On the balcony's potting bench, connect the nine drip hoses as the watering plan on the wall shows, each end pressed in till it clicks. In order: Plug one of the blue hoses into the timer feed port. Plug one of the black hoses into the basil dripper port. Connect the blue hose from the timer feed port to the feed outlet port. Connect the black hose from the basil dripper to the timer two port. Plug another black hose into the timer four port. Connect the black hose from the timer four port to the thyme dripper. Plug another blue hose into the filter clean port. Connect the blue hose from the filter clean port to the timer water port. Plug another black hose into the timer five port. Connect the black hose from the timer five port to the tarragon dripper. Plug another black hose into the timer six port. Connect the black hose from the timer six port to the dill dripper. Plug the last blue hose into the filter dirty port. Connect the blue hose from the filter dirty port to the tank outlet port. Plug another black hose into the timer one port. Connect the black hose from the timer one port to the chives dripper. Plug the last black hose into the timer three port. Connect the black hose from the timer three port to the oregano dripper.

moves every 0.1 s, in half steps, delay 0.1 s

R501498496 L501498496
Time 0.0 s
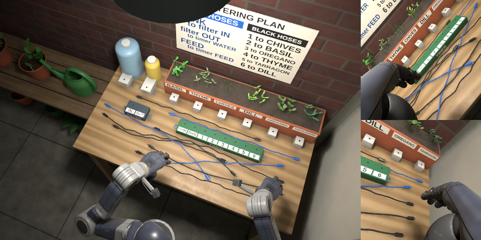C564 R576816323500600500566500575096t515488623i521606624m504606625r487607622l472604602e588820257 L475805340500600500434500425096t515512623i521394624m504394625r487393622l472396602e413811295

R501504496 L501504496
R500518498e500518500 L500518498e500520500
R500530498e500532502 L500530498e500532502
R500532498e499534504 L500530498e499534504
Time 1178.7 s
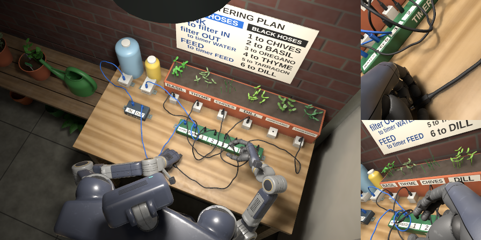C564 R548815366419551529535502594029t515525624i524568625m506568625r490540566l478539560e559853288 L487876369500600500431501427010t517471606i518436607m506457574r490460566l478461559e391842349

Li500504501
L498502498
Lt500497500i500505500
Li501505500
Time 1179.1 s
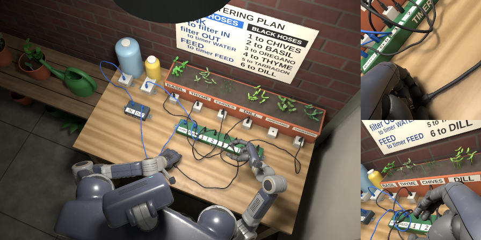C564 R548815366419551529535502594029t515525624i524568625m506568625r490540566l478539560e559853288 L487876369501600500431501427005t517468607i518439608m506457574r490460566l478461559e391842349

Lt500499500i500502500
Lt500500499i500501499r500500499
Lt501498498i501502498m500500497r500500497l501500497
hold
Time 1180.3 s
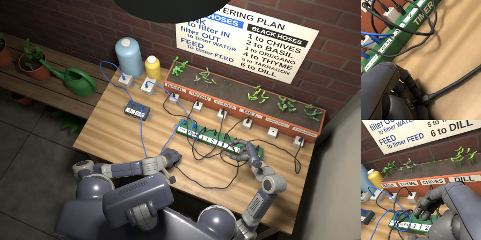C564 R547815366419551529535502594029t515525624i524568625m506568625r490540566l478539560e559853288 L488873369501600499431500427002t517466606i519442607m506456566r490460559l479460553e392842350

R488504502 L538414502489490482500m500499498r500499498e544502531
R490504502 L542406502487490480500m500499498l500499499e553496536
R488502502 L544408503485490478500t501492496m500499499r500499499l500499499e553490540
R488502502 L546416503486488476500e551488538
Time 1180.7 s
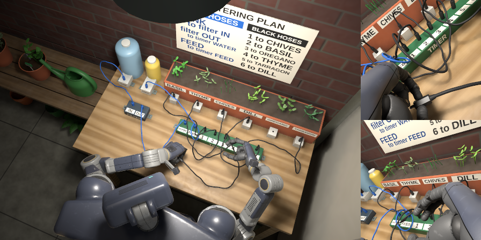C564 R545816367419551529535502594029t515525624i524568625m506568625r490540566l478539560e557854288 L496854370515598491437503423002t517466607i519443607m506455563r490459557l478459551e401842356

R488502502 L548428503484488475500e546488531
R488502502 L548450503484488475500r499498499
R486504502 L548468503486488476500
R486504502 L546478503486488476500
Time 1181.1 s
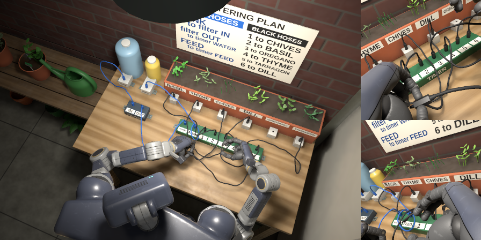C564 R542817368419551529535502594029t515525624i524568625m506568625r490540566l478539560e556855288 L508840371534592482445504417002t517466606i519443607m506455563r490457556l478458551e411840363

R488502502 L546482505486488476500
R488502502 L546482503486488476500
R488502502 L546482501484488475500
R488502502 L546482503484488475500
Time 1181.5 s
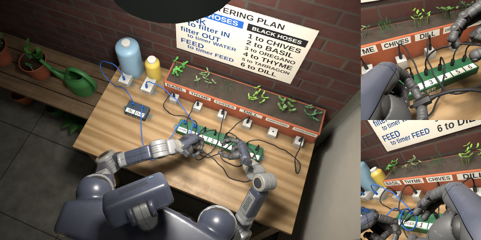C564 R540817369419551529535502594029t515525624i524568625m506568625r490540566l478539560e554855288 L519836372552582476453503412002t517466606i519443607m506455563r490457556l478458551e417843361

R486504502 L544482503485488478500e519506493
R486504502 L538484500489490480500e517504495
R488502502 L530486501491492482500
R492500501500502498500 L516492500
